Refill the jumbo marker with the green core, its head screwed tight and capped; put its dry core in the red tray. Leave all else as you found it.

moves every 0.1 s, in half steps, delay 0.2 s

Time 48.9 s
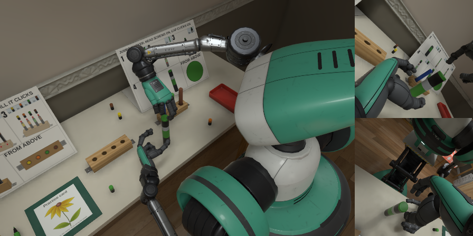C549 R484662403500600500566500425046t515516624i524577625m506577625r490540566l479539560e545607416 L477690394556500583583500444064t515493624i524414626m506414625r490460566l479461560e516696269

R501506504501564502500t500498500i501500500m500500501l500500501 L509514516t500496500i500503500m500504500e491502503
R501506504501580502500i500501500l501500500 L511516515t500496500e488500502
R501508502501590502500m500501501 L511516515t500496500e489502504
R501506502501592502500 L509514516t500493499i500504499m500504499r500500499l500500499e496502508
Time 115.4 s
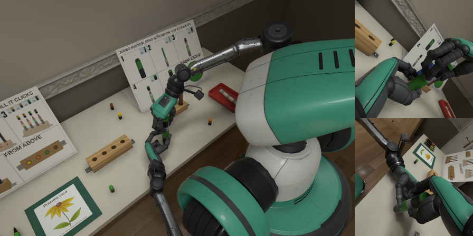C549 R483684403500600499426500433020t511528624i524560624m507566625r490543556l478542551e578615438 L483697403556500583583500444022t515471624i523434625m508434625r489457556l478458551e512698273

Rt505514496i499496498m499492497
Rt499500500i500500499m500499500
Rt499499500i500501500m500501500
R499500503502500499500t500499500i500502500m500501500
R499500503502500499500t500499500i499502500m500502500 Li498520492m495521489
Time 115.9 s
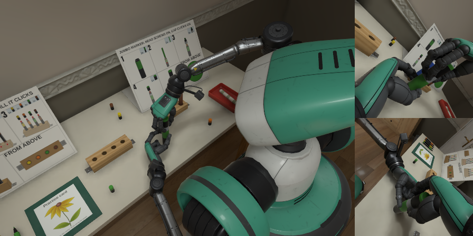C549 R483684403500600499425499433021t512527624i524561624m507567625r490543556l478542551e578615438 L483697403556500583583500444022t515472624i522434625m511434625r489457556l478458551e512698273

Rt500498500i499502500m500503500
Rt502492500i499510501m500508500r500498503l501498502
Rt503491500i500515500m500509499r500498506l500499502
Rm500506499r500499504l500499504
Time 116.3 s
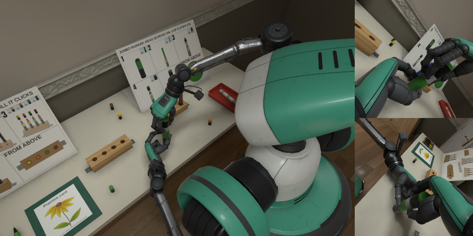C549 R483684404500600500425500434027t511525624i524565625m507569626r490543555l478542551e578614438 L483697403556500583583500444023t515473624i522435625m509435624r489457556l478458551e512698273

Ri500505500m500502500r500498504l500499503
Rr500499505l501498505
Lt504462483i499519493
R500500500r500501503l501499503
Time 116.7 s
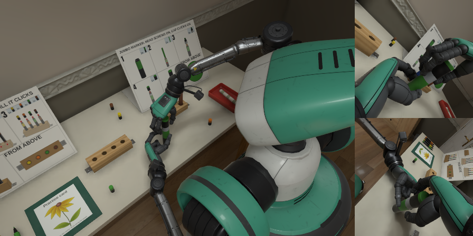C549 R483684404500600500425500434046t514516624i524579625m507577625r490541561l478541555e578614438 L483697403556500583583500444022t515473624i522435624m509435624r489457556l478458551e512698273

R499500503r500500502
R497500503t501500500l500500501
R497500503
R499490503 L500500500t501479494i499510497m497511496
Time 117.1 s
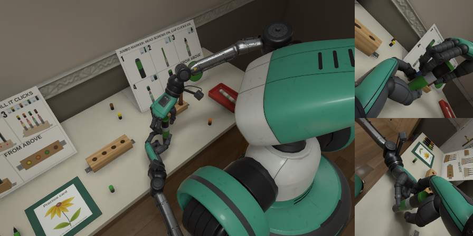C549 R483684404500600500425500434046t514516624i524578625m507577625r490540565l479539559e578614438 L483697403556500583583500444022t516473624i523435625m509435624r489457556l478458551e512698273

R498472501 Lt499500500i500501500m500501500
R498454501 Lt500501500i500499500m500499500
R500442500 L502500499t500501500i500498500m501498500
R508436504 Lt500501500i500498500m501498500
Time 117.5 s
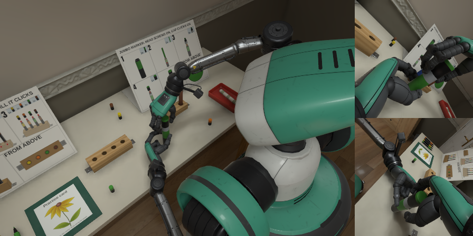C549 R483682404500600500425500434046t515516624i524578625m507577625r490540566l478539559e578614438 L483697403555500583583500445024t516474625i524435625m509435624r489457556l478458551e512698273

R516434510 Lt500502500i500497500m501498500
R529434518 L498494494t500508499i500491500m499492500r500502503l500501503
R542434524 L491486486t499511499i500486500m500487500r501503504
R544440525 L486480477t499509500i500490501m498490501r500502506l501502506
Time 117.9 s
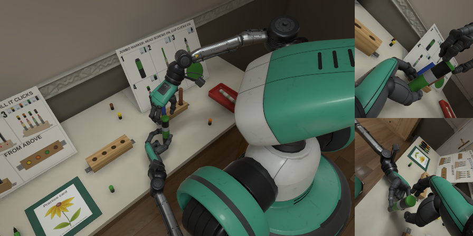C549 R484669405500600500425500434046t515516624i524578625m507577625r490540566l478539559e581609437 L483697403556500583583500444029t516476625i524432625m510432625r489457556l478458551e512698273

R536454520 L483476474m497494500l501501503
R523474513 L480474471i500499500m497498500r500500503
R510488505 L476472466r500500502l500500502
L472470459t500499500r500500502
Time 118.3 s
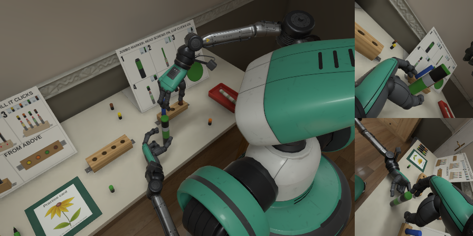C549 R492657410499600500425499434046t515516624i523578625m507577625r490540566l478539559e591606438 L481694399555500583583500445052t515487624i524420626m508420625r490460562l478461556e511696269

L470464453r500500502
L470466455r500500502l501500502
L478472465
L487482479
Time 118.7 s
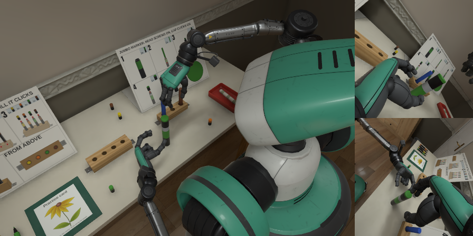C549 R494655411500600500425500433046t515516624i523578625m507577625r490540566l478539559e592605438 L476689392555500583583500445052t515487624i524420625m506419625r490460564l478461558e508693263

hold
L497498499
hold
L500500500
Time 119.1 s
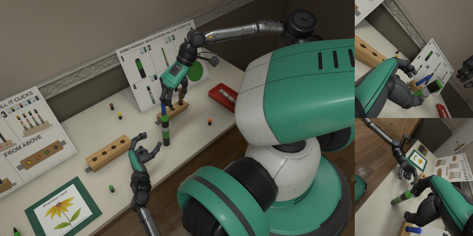C549 R494655411500600500425500433046t515516624i523578625m507577625r490540566l478539559e592605438 L471684385555500583583500445052t515487624i524420625m506419625r490460566l479461559e507691259

hold
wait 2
R501500497
hold
hold
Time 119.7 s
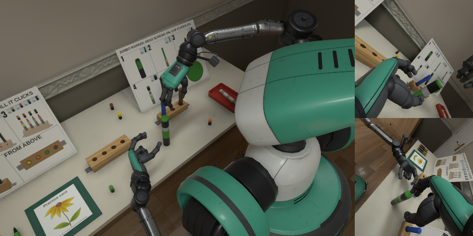C549 R494655411500600500425500433046t515516624i523578625m507577625r490540566l478539559e592605438 L471684385555500583583500445052t515487624i524420625m506419625r490460566l479461559e507691259

hold
hold
hold
hold
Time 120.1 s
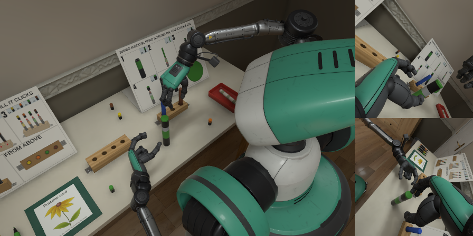C549 R494656410500600500425500433046t515516624i523578625m507577625r490540566l478539559e592605438 L471684385555500583583500445052t515487624i524420625m506419625r490460566l479461559e507691259

hold
hold
hold
hold
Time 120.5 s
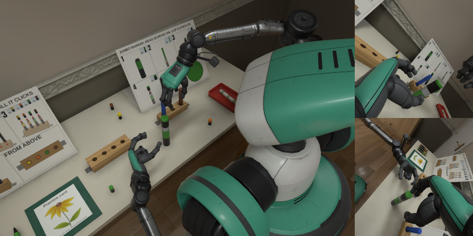C549 R494656410500600500425500433046t515516624i523578625m507577625r490540566l478539559e592605438 L471684385555500583583500445052t515487624i524420625m506419625r490460566l479461559e507691259

done
